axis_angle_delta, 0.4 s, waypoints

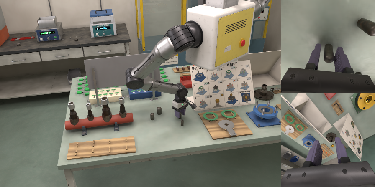R 299 -420 530, 0 0 -100, 52 -85 0, 34. L 212 52 30, 0 0 -100, -1 100 0, 35. Base. Camera -836 1116 1045, 70 -51 -50, -61 -79 -6

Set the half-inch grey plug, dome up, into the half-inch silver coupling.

right rotation: 0.87 -0.49 -0.03 0.1
left position: 0.0 0.0 0.0; rotation: 0.74 0.15 0.66 0.1; gripper: 1.2
base: 0.0 0.0 0.0
